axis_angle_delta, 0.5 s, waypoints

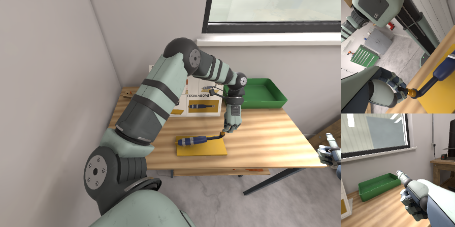R 597 -63 1070, 9 86 -51, 100 -6 7, 0, tips 55 80 67, 19 34 50, 5 31 48, -10 29 45. L 500 176 1006, 2 0 -100, 65 76 1, 1, tips 11 -33 104, 20 -47 105, 5 -45 104, -8 -34 53. Base. Head 52 49. Camera 105 61 1487, 41 52 -75, 78 -62 0

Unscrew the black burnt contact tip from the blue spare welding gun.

right position: -0.1 0.0 0.0; rotation: -0.96 -0.19 -0.19 0.1; thumb: -0.1 0.0 0.0; index: 0.0 0.4 -0.2; middle: 0.0 0.5 -0.3; ring: 0.0 0.2 -0.3
left position: -0.1 0.2 0.2; rotation: -0.02 0.00 1.00 60.3; gripper: 0.0; thumb: 0.4 -1.0 -0.3; index: -0.2 0.5 -0.2; middle: 0.0 0.4 -0.2; ring: 0.0 0.0 -0.4
base: 0.0 0.0 0.0
